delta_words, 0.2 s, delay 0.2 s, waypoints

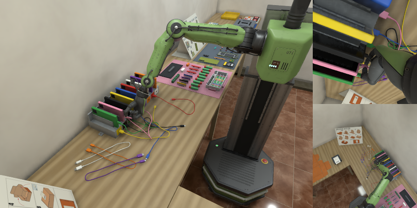R -175 698 751, -66 24 -71, 21 97 14, 0, tips 18 36 106, 19 58 108, 6 45 62, -10 43 56. Base. Camera 789, -2 63 78, 100 2 0

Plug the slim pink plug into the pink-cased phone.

R right 0 tipaway 0 open 1t501508496i501492496m500500501r500500500 B500500500
